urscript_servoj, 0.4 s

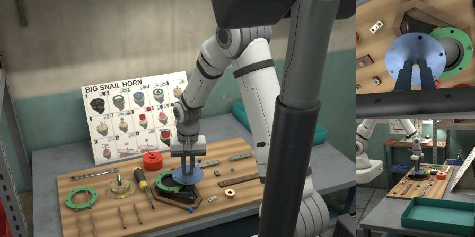R joints -9 27 121 0 32 26, 496 68 958, -1 0 -100, 29 96 0, 13. Torso joints 565. Base. Camera -400 420 1704, 82 -29 -50, -34 -94 -1
servoj([-0.1552, 0.4685, 2.1161, -0.0027, 0.5623, 0.4525])
rq_move(225)
set_torso([0.565])
set_base([0.000, 0.000, 0.0000])

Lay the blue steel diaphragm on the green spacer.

servoj([-0.2006, 0.4847, 2.0798, 0.0134, 0.5829, 0.4843])
rq_move(235)
